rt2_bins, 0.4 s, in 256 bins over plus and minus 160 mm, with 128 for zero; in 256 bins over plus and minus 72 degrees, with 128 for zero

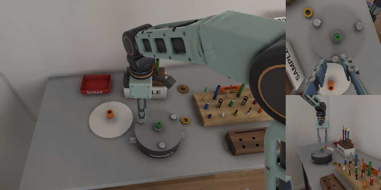R 475 -74 129, 1 0 -100, -63 78 -1, 39. Base. Camera 183 225 695, 45 -47 -76, -73 -68 -2

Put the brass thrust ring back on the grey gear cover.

0 104 92 135 128 128 205 178 128 128 128
